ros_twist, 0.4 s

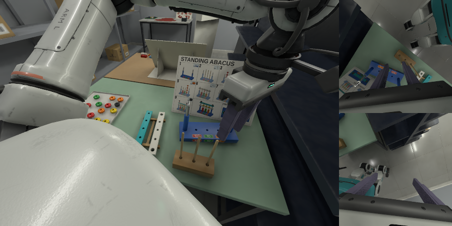R 251 -336 287, 0 1 -100, 0 -100 -1, 128. L 388 94 228, 0 0 -100, -97 23 0, 48. Base. Head 46 44. Camera 127 59 492, 50 52 -69, 72 -70 0

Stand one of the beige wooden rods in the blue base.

right_twist: {linear: {x: 0.000, y: -0.006, z: -0.001}, angular: {x: 0.00, y: 0.00, z: 0.00}}
right_gripper: {position: 0.128}
left_twist: {linear: {x: -0.045, y: 0.012, z: -0.018}, angular: {x: -0.01, y: 0.01, z: 1.38}}
left_gripper: {position: 0.036}
cmd_vel: {linear: {x: 0.000, y: 0.000}, angular: {z: 0.000}}
head: {pan: 0.00, tilt: 0.00}
